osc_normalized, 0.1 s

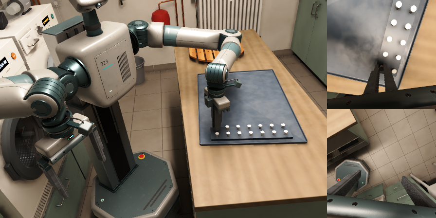R 403 -452 242, 0 0 -100, 0 -100 0, 128. L 544 97 36, 0 0 -100, 79 -62 0, 14. Base. Camera 901 -672 791, -51 62 -60, 82 56 -12

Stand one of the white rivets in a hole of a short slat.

[0.000, 0.000, 0.000, 0.000, 0.000, 0.000, -1.00, -0.030, 0.067, 0.090, 0.000, 0.000, 0.000, 1.00, 0.000, 0.000, 0.000]
